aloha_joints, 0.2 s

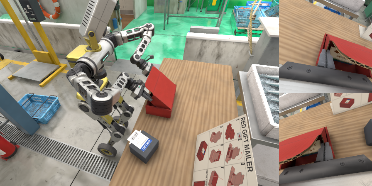R joints 100 37 -113 137 -147 85 114, 430 -113 139, 77 1 -64, -5 -100 -7, 2. L joints 99 36 -113 136 -147 86 114, 431 108 137, 77 0 -64, 5 -100 7, 2. Torso joints 374. Base. Camera 590 -731 811, -25 67 -70, 96 29 -6
[1.724, 0.630, -1.966, 2.375, -2.568, 1.502, 1.992, 0.02, 1.737, 0.653, -1.974, 2.389, -2.566, 1.489, 1.982, 0.02, 0.374, 0.000, 0.000, 0.000]

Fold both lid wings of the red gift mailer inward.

[1.720, 0.635, -1.963, 2.361, -2.534, 1.477, 1.967, 0.00, 1.730, 0.656, -1.974, 2.372, -2.533, 1.463, 1.960, 0.00, 0.374, 0.000, 0.000, 0.000]
